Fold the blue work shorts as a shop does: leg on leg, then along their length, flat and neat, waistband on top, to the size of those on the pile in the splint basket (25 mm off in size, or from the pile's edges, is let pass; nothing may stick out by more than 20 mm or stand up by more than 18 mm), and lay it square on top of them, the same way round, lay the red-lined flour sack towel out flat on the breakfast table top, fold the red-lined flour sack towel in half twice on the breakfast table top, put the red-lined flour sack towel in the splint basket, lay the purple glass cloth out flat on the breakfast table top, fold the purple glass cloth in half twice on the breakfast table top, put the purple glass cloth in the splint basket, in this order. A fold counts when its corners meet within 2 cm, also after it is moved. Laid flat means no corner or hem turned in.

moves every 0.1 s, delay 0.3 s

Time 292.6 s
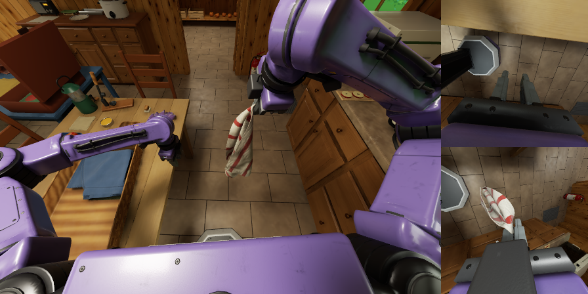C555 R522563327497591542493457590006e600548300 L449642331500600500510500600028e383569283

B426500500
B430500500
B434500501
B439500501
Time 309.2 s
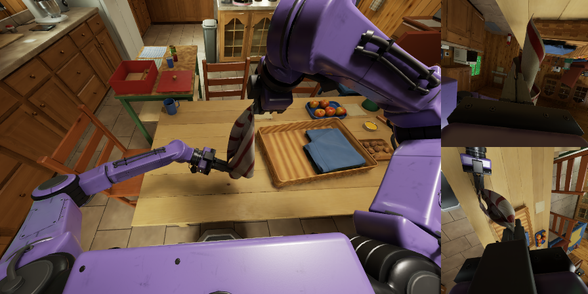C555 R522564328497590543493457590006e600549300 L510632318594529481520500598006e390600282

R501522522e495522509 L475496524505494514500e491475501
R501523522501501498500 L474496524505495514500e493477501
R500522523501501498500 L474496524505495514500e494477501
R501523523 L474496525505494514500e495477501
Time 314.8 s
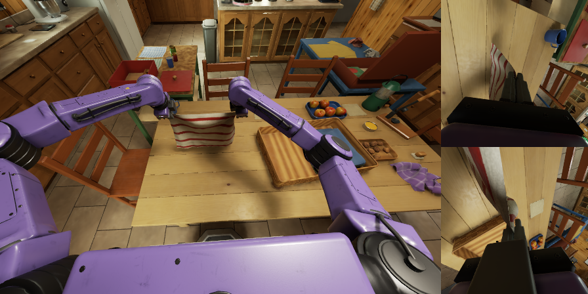C555 R524623387518589543494458590006e578591311 L440618378497591542494458591006e391556289

hold
hold
hold
hold
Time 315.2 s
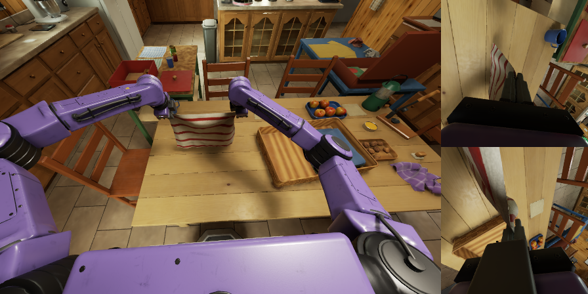C555 R524623387518589543494458590006e578591311 L440618378497591542494458591006e391556289

hold
hold
hold
hold
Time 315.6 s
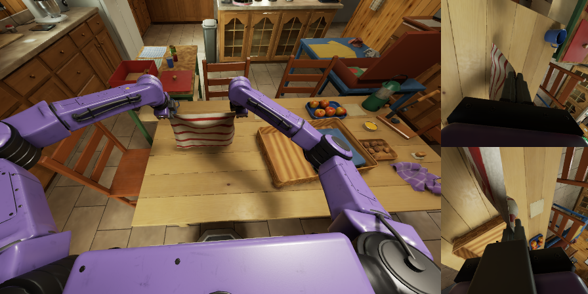C555 R524623387518589543494458590006e578591311 L440618378497591542494458591006e391556289

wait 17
R500506498501500500500 L500507498501500501500
R500514496502500500500 L500515495502500501500e496509499
R500523491503500500500 L501524490503500501500
R501527487504500500500e511516491 L501527486504500500500
R501528482504500500500e514517489 L502528481504500500500
R502526478504500499500e514517488 L501526477505500500500
R502523475504501499500e515514488 L502524474504500500500
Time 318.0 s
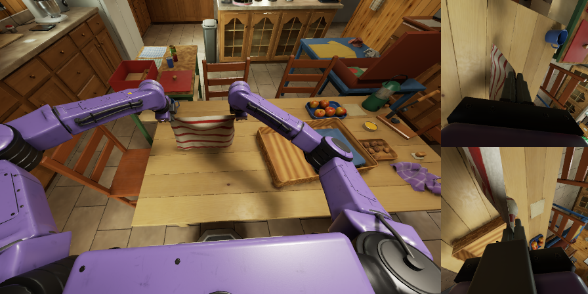C555 R524627386518588544494456590006e579592310 L440623377497590543494457590006e390558289

R502522474504501499500 L501523474505500500500
R502522474504501499500 L501523474504500500500
R502522475505501499500 L502523474505500500500
R502521475505501499500e513512487 L502523474505500500500
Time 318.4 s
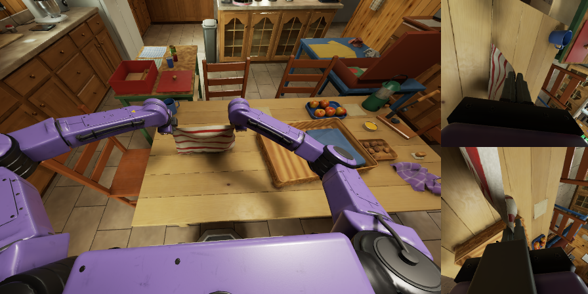C555 R524636380518586548494452588006e584598306 L440631371496588548494452588006e386561286

R503521474505500499500e512513487 L502523474505500501500
R502521474505500499500e511512487 L501523474505500501500
R502522474505500499500e510511487 L502523474505500500500
R501522475505501500500e508511488 L502523474505500500500
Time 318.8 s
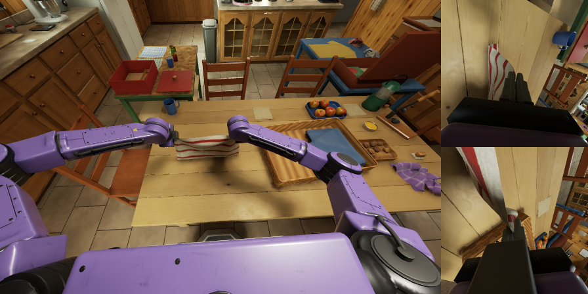C555 R525644370520582554494446584006e589602302 L441640361496585553494447584006e382564282

R502522475504501500500e508511488 L502524474504500500500
R502522475504501500500e507510488 L501524474504500501500
R502521474504500499500e506510488 L501523474504500500500
R502521474504500499500e505510488 L502523474505500500500
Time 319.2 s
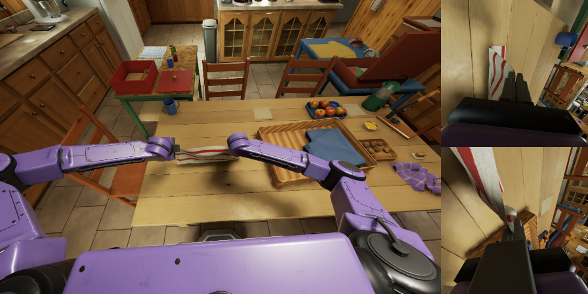C555 R526652361520579558494441581006e593606297 L442648352496581558494442581006e379569279

R502521474504500499500 L502523474505500500500
R502522475504501500500 L502524474505500500500
R502522475505501500500 L501524475504500501500
R502522475505501500500 L502524474504500500500
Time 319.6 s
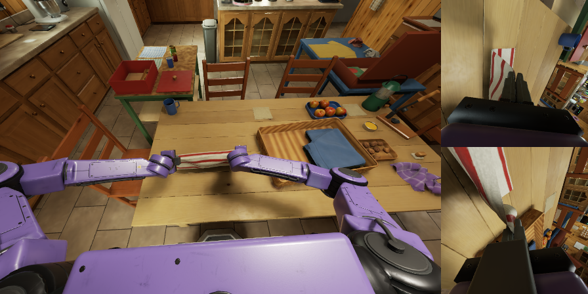C555 R527659352521575562494437578006e595610293 L442657343496578562494438578006e378574277

R502522474504501499500 L502523475504500501500
R502522474504500499500e501512487 L502523474504500500500
R502521474504500499500e501513486 L502524474504500500500
R502521474504501500500 L501524474504500500500
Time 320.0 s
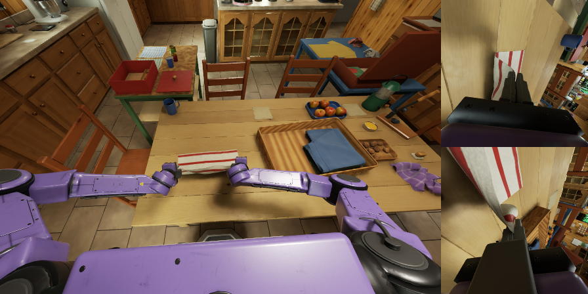C555 R528667343522572566495433574006e596613289 L443665334495575566495434575006e378580276

R502520473504501500500e498509492 L502524473504500500500e510512509
R502520473504502499500e496506496 L502523474504500501500e522499528
R503519473505501498500e494504500 L502522474505500501500e532494540
R503519473504502499500e493504500 L501520474505500501500e534498537
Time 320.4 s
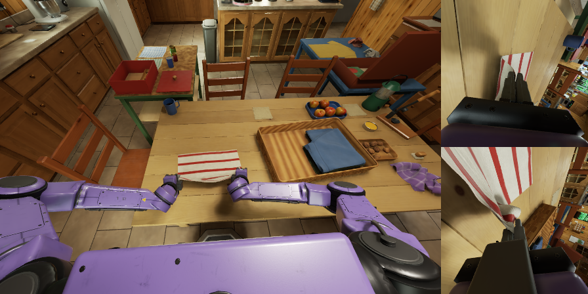C555 R528674334523568569495430571006e597617285 L444673325495571570495430571006e378586275

R503517472504501499500e493505500 L501519472504500500500e529508525
R502514470503501499500e494505499 L501516470503500500500e521515514
R502512468503500499500e494505499 L501514469503500500500e515519506
R501508473e495504499 L501510473e510518501
